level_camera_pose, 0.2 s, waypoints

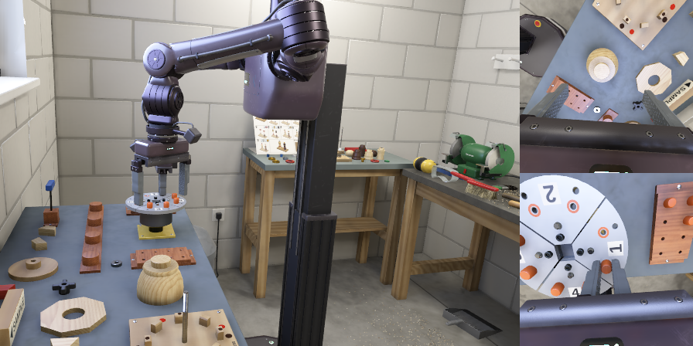R -288 432 1390, 0 100 0, -31 0 95, 16. L -195 300 937, 0 100 0, -64 0 -77, 110. Base. Camera 552, 2 25 97, 100 -7 0
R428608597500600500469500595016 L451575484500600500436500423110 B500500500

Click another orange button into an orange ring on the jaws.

R428608597500600500469500595029
